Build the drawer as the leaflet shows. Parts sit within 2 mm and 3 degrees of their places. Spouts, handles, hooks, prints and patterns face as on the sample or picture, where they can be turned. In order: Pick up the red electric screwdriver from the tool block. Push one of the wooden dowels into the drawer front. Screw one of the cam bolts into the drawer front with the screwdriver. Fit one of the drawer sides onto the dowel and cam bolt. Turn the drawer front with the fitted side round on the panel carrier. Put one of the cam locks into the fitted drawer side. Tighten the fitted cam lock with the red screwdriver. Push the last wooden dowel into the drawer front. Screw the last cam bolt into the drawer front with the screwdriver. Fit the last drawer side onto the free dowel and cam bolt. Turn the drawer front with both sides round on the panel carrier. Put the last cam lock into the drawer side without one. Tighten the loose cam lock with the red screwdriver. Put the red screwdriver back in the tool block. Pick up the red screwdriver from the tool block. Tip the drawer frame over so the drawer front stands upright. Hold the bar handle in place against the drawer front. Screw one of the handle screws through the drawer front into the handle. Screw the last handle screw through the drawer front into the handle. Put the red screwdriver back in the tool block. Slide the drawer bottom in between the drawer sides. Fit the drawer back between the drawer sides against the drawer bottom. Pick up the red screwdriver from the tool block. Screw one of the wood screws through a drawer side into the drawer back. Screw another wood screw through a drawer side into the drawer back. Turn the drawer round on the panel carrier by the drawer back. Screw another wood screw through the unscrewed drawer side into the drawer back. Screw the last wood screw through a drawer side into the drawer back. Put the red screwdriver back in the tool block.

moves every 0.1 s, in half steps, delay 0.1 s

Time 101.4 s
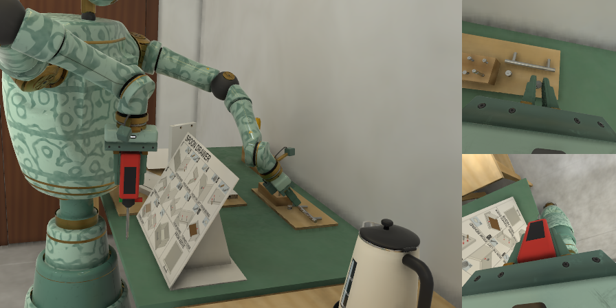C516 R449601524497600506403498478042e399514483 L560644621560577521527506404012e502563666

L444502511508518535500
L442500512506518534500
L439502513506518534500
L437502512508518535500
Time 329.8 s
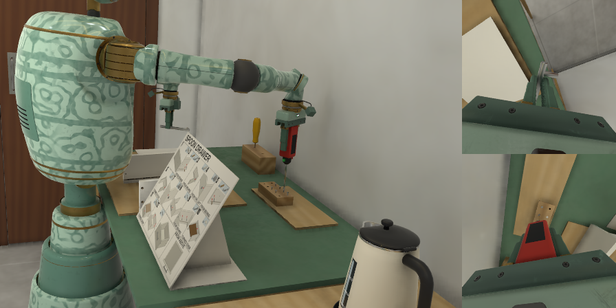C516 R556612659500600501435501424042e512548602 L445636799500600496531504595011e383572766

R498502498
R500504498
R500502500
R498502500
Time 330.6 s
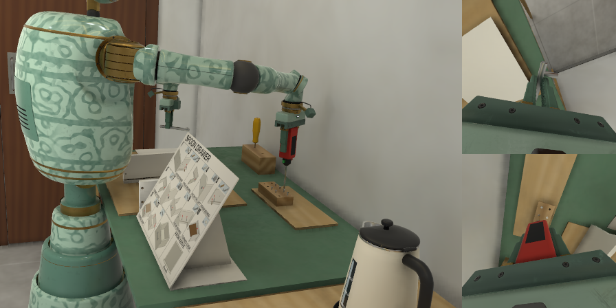C516 R556614659501600501435501424042e512549602 L445636799500600496531504595011e383572766

R500502498
R500504498
hold
hold
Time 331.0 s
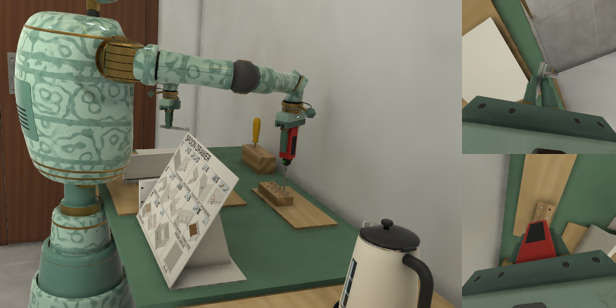C516 R556614659500600501435501424042e512549602 L445636799500600496531504595011e383572766

hold
R500488498e502488500
R500472500e500478494
R500454500
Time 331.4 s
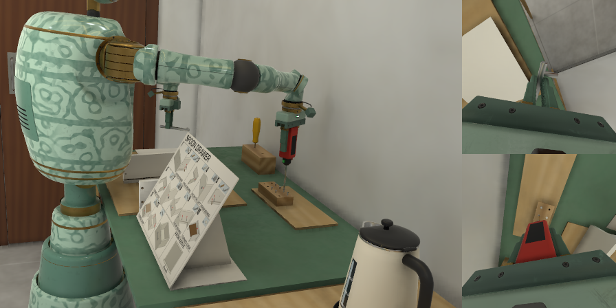C516 R556612659500600501435501424042e512548602 L445636799500600496531504595011e383572766

R498448500
R494448502
R490450506
R490458506
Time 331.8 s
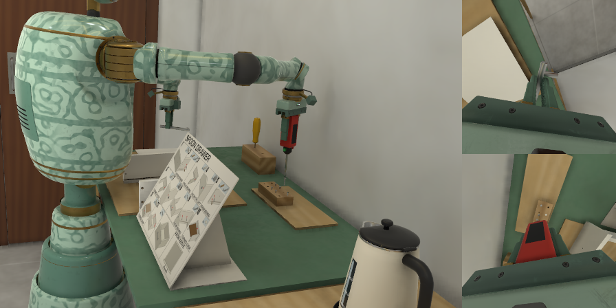C516 R556602659501600501435501424042e512543601 L445636799500600496531504595011e383572766

R492468504
R496480502
hold
R498498500
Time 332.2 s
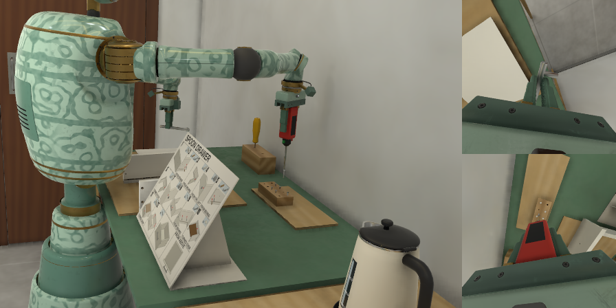C516 R555597660500600501435501424042e512540601 L445636799500600496531504595011e383572766

hold
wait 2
R495484514504496494500 L493496484500506500500
R489470532506492488500 L489492468500512502500
R484454549507488482500 L484490459500514502500
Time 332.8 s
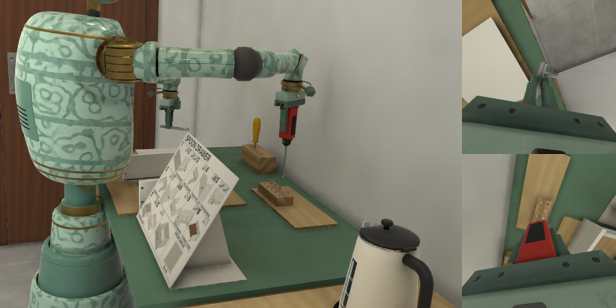C516 R554597662502600502436502423042e512539601 L445636798500600496532504595011e381572766

R482446561509486478500 L484490459500516502500
R482446561511486478500 L486494463500514502500
R484450557511486480500e496474512 L491494470500510500500
R488460545507488484500e494478508 L495494484500506500500
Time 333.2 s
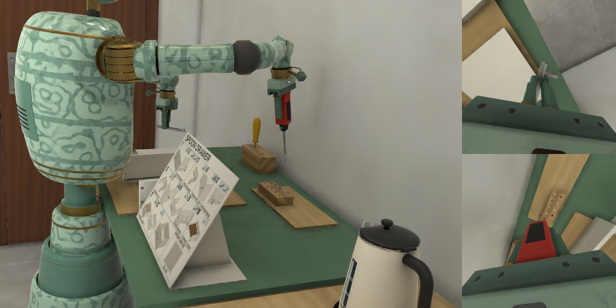C516 R551585675518598510446518418042e511533604 L442634789498600497543503590011e374572767

R489470530506492488500e496484506
R495484514504496494500
R498492504
hold
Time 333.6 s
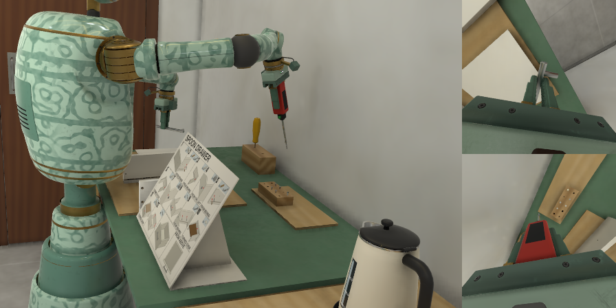C516 R549581681525596514453525416042e511531605 L442634787498600497545504589011e374571767

L498498498
hold
hold
B499502495
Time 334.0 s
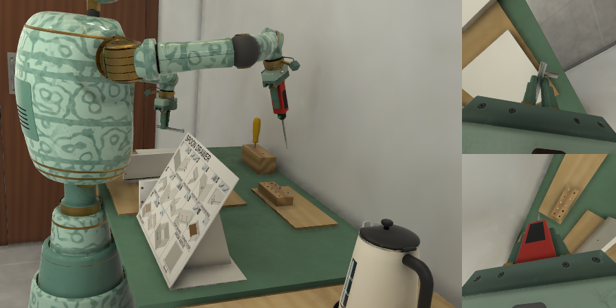C516 R549581681525596514453525416042e511531605 L442634787498600497545504589011e374571767

B498505485
B498509474
B497512465
B496515456
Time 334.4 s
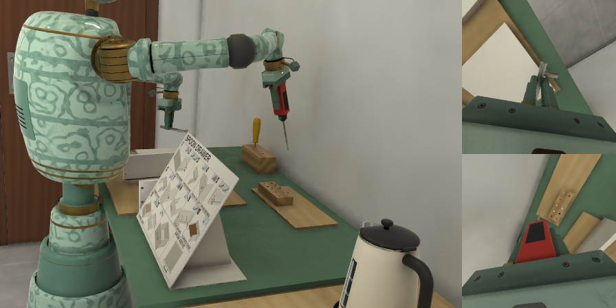C516 R549581672526596513447525419042e506531599 L449634786497600497551504586011e381571771

B495518446
B494521439
B494524432
B494526427
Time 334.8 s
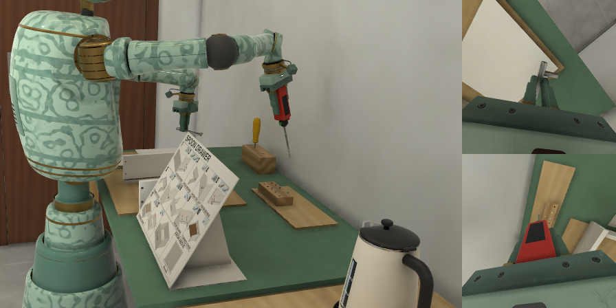C516 R546581650527596508433525430042e491531586 L468634779497600498565504576011e398571777

B494527423
B493527420
B493528419
B493528420
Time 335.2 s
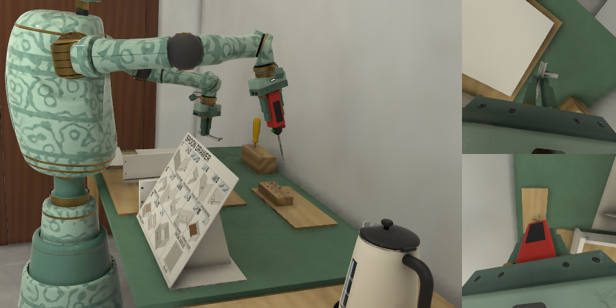C516 R537581622528596501419525447042e467531573 L491634766496600499581504558011e422571780

B494527421
B494526424
B494525429
B494523434
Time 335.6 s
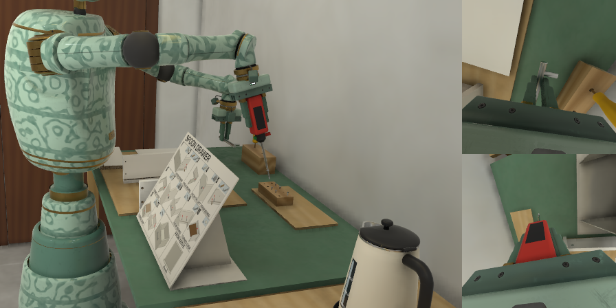C516 R523581600528596495410525465042e449531567 L508634751496600499591504541011e440571779

B495520442
B495517450
B496514458
B497511468
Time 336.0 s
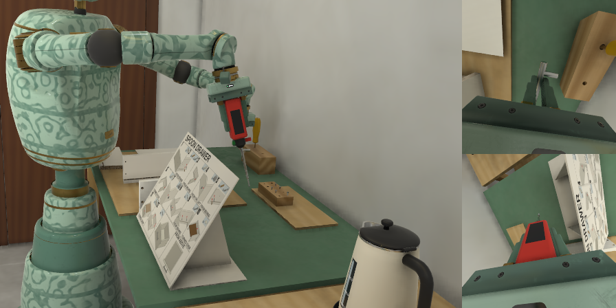C516 R509581585527596491405525481042e428531564 L519634736496600500597504525011e458571774

B498508478
B499504489
hold
hold
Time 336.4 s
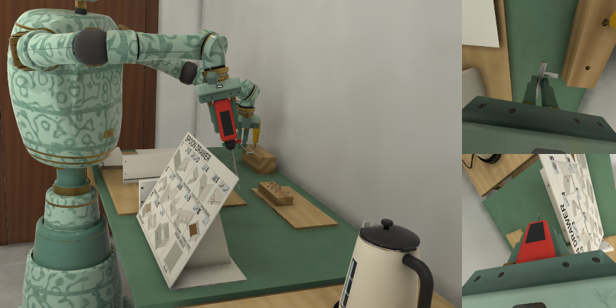C516 R504581581526596489404525486042e420531564 L522634731496600500598504519011e465571772

R501492498496496495500 L496498495500508500500
R504486498493490490500 L495498489500516500500
R508478499489484485500 L494498484500522500500
R510474500486482482500 L494498481500528500500
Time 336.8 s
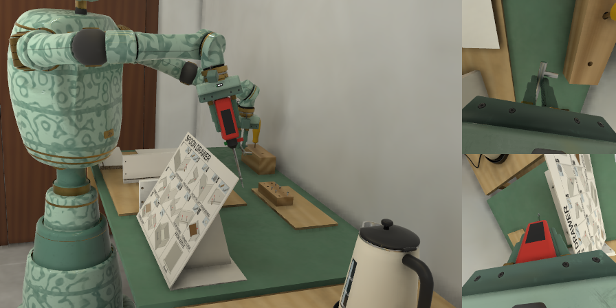C516 R505579580532594487406529480042e420531563 L522634729496600501599504512011e465572771

R509466504485480480500 L493498478498534499500
R509460511483476478500 L493498475498536499500
R506454519480474476500 L493498473500538500500
R504452522480476476500 L493498473499538502500
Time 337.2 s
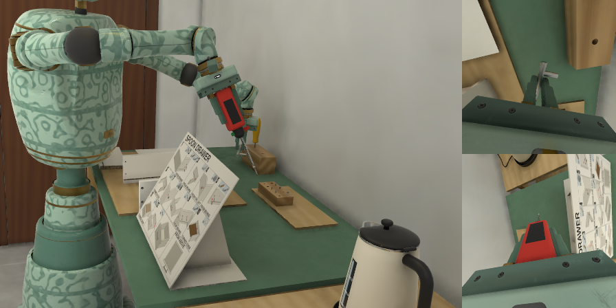C516 R507572582548586483416539461042e416531560 L520634724497600501599503487011e466573769

R501450530482476477500 L494498474499538502500
R499452536482476477500 L494498474498538499500
R494454543483476476500 L493498475498536499500
R489456546483476476500 L493498475500536500500
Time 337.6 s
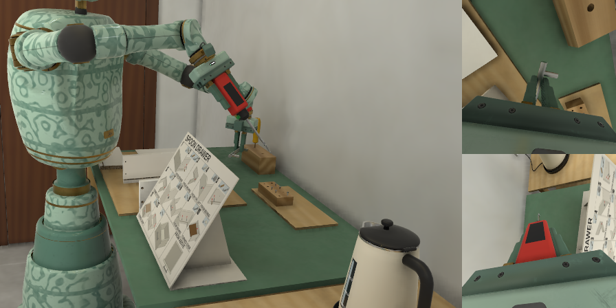C516 R508562588565573481433545442042e413529558 L519634718497600502591504459011e467574766

R484460547482476477500 L493498475500538500500
R480468549482476477500 L494498474500538500500
R473476555482476477500 L494500474497538500500
R468486558482476477500 L494498474497538500500
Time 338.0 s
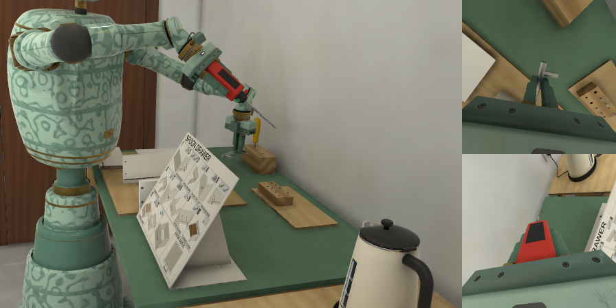C516 R503554600582556486456546423042e409530555 L518634712498600503574504432011e469576762

R463496559482476477500 L493498475500538500500
R457508560482476477500 L494498474500538500500
R451522558482476477500 L494498474500536500500
R445534559482474477500 L494498474500536500500
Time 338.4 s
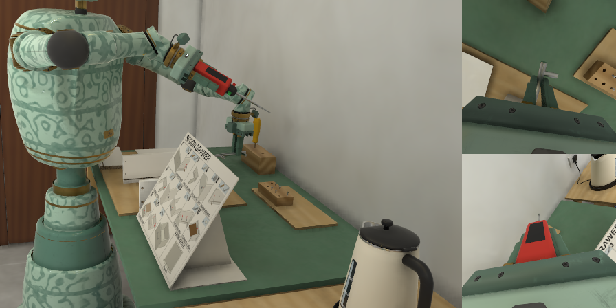C516 R496555611591542494475541412042e408533553 L517634707498600503555504416011e469577759

R439550557482476477500e494548491 L494500474498538499500
R436562552483478478500 L493500475497538500500
R435570547484480481500 L491500474499538502500
R435574542486480482500 L494498474500538500500
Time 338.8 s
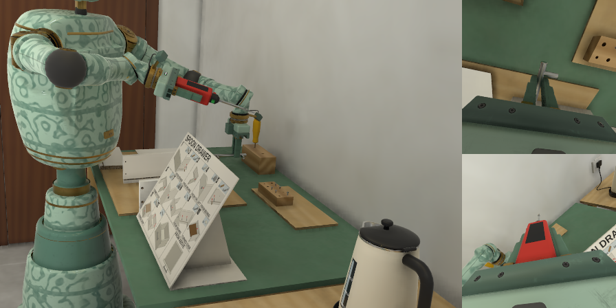C516 R483567623596527506497531405042e407543552 L516634702499600503529503404011e470578756

R439580537487482484500 L494498474500538500500
R444576531489484485500 L493498475500534500500
R463546520e490536503 L496498485500522500500
R487514508
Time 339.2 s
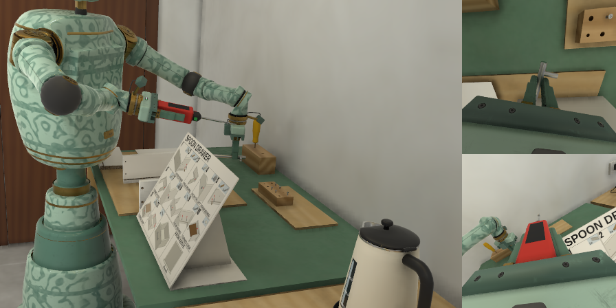C516 R470584630597516515511523403042e404561552 L515634696500600504502504400011e471579751

hold
hold
R477534508496494492500 L497498490499514502500e505510496
R453572518490488486500 L495500479499530502500
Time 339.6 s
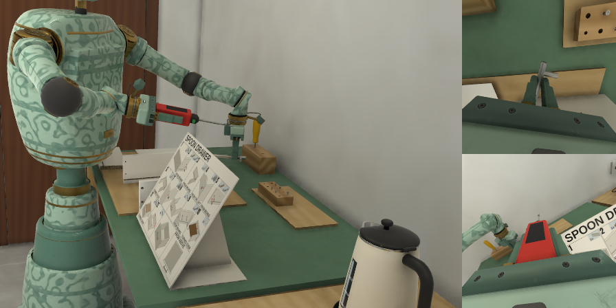C516 R469587631597515517514521403042e403563553 L515634695500600503498503400011e471580751

R443590521490488486500 L494500474500538500500
R443590521491488489500e485552514 L495496472498538499500
R444592519490488490500 L493498475499538502500
R447592516490488490500e474554516 L493498475499538502500
